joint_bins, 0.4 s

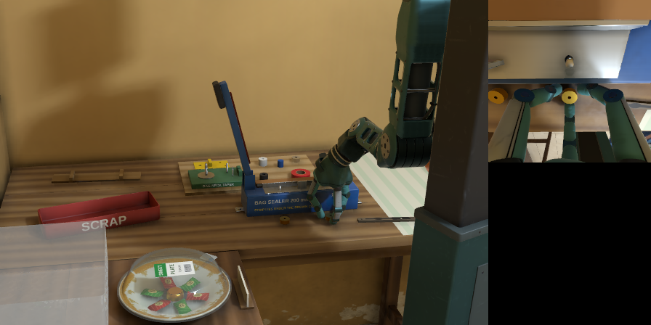R joints 22 -4 86 38 -66 107, 381 -57 16, 0 0 -100, -78 -63 0, 30, tips 0 -23 153, 20 12 153, -20 12 153. Torso joints 807. Base. Camera -856 953 834, 79 -48 -39, -51 -86 1

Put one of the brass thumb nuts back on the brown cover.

128 128 128 128 128 128 14 128 130 128 125 126 127 130 127 127 128 128 128 128
